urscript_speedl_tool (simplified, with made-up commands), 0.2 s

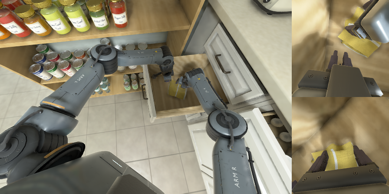R 300 710 390, 14 93 35, 92 2 -40, 80. L 167 662 408, 24 96 16, 12 13 -98, 20. Base. Head 31 69. Camera 1180, 0 93 36, 100 0 0

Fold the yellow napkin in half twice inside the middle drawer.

right: speedl(in_tool([0.000, -0.002, -0.003, -0.02, 0.01, -0.01]), a=5)
right: rq_move(55)
left: speedl(in_tool([0.000, 0.000, 0.000, 0.00, 0.00, 0.00]), a=5)
left: rq_move(201)
set_base([0.000, 0.000, 0.00])
set_head([0.00, 0.00])
